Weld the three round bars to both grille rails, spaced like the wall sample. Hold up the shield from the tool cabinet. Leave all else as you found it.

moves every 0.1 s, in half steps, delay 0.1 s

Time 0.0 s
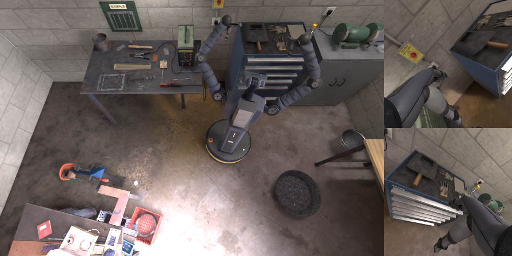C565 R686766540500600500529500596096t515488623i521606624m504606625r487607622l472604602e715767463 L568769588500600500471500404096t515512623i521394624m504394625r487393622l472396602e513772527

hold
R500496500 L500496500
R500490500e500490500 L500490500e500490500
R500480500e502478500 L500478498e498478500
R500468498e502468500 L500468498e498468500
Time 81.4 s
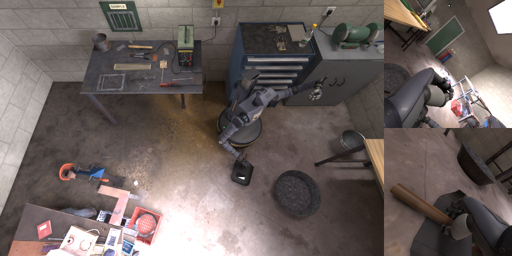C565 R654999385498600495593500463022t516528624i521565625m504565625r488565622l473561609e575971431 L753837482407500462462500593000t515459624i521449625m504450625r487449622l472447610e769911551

R497478494516502496500 L502522471t500511501i501488502m500491501r500491500l499490501
R496466488523500490500 L505528465500498500500t500523501i501478501m500474501r500474501l499475501
R496460486528500487500 L505528465500496500500t500525501i499476500m500472501r500474500l499476500
R493454481532500487500 L502528463i499483498m500481499l502484498
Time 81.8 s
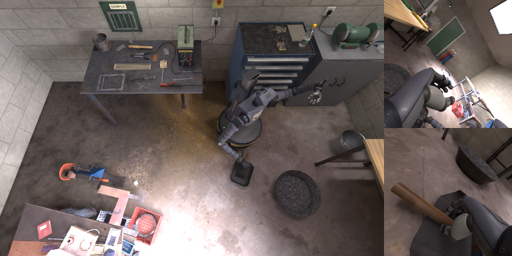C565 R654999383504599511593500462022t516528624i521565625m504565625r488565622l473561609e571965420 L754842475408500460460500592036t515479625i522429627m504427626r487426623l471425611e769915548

R491452479532500487500 L502530463500496500500i499491499m500493499r500493499l502492498
R490450475530500487500 L504530463500496500500
R490448473529500489500 L502528463500496500500
R489446471529500489500 L502528463500496500500
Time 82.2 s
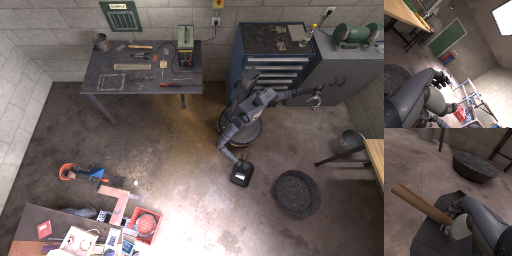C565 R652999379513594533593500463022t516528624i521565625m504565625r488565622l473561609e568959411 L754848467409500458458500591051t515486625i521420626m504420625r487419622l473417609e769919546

R489446471528502487500 L503528465500496500500
R487448468530502487500 L505530465500496500500
R488448463531500489500 L504530463500496500500
R486448460531500489500 L502528463500496500500
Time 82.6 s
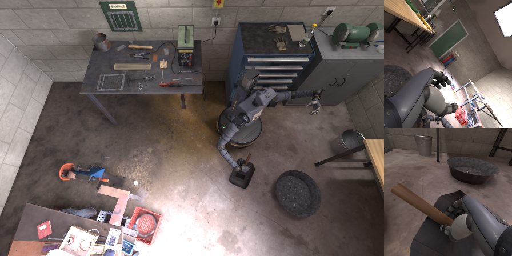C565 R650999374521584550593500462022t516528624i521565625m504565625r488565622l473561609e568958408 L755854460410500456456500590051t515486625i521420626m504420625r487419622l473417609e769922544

R486448460530500487500 L502528463
R492442463530502487500 L504528463500496500500
R504436471528504487500 L504528463500496500500
R519430489524508488500 L503530465
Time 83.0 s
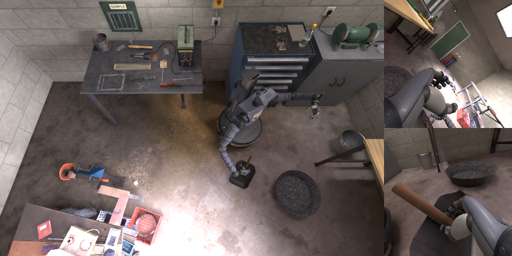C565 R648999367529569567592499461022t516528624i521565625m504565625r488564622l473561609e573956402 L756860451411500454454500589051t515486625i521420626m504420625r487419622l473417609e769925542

R531428503520510487500 L503528465500496500500
R541428514516512487500 L504528463
R547428519515512490500 L504528463500496500500
R548430521513512490500 L503528465500496500500
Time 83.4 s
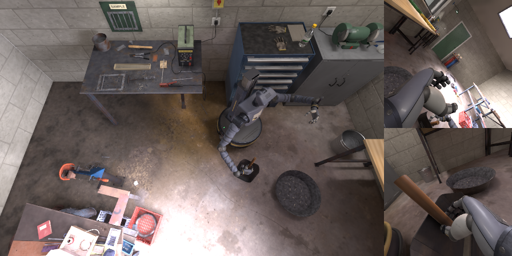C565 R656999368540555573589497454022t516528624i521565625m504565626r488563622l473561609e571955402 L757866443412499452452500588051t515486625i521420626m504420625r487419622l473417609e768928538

R548430521513514490500 L503528465500496500500
R548430523513514490500 L502530463500496500500
R548430523513514490500 L504528463500496500500
R550430521513514490500e490496504 L505530465502496500500
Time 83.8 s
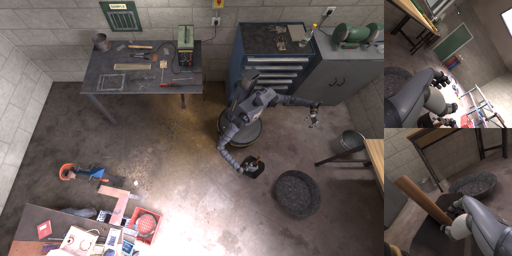C565 R667990373551545573583496445022t516528624i521565626m504565626r488562621l473561609e568955405 L757873435414500449449500586051t515486625i521420626m504420625r487419622l473417609e768931535

R550430523513512490500e494496501 L505528465500496500500
R552432524511512490500e500498500 L502528463500496500500
R552434524511512490500e504500497 L502528463500496500500
R552434524511510490500t503537483i499477491m500488495r500497499e507500493 L503528465500496498500
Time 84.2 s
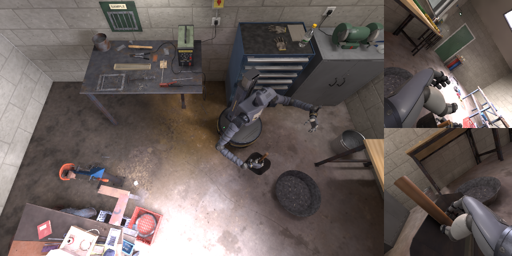C565 R680974379562533571577495436022t516528624i521565626m504565626r488562621l473561609e567955405 L758880426415500447447500585051t515486625i521420626m504420625r487419622l473417609e767935529

R555434526511510490500e510500488 L505528465500496500500
R555436526509510493500 L505528465500496500500
R557436526509510493500 L501524467500496500500
R557436526509510493500 L501514482
